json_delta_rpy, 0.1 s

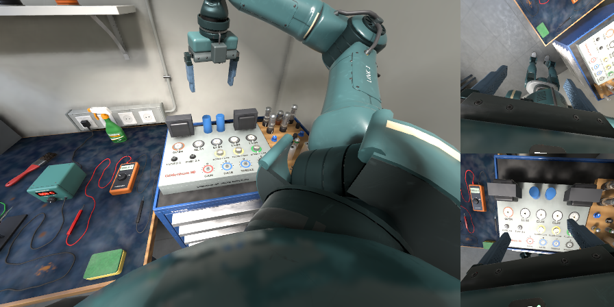R 426 -382 288, 21 -6 -98, -38 -92 -3, 110. L 360 142 490, 0 0 -100, 0 -100 0, 110. Base. Head -49 44. Camera 82 -62 457, 46 -54 -70, -76 -65 0

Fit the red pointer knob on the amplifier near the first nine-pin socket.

{"right": {"position": {"x": -2.4, "y": -2.1, "z": -4.5}}}
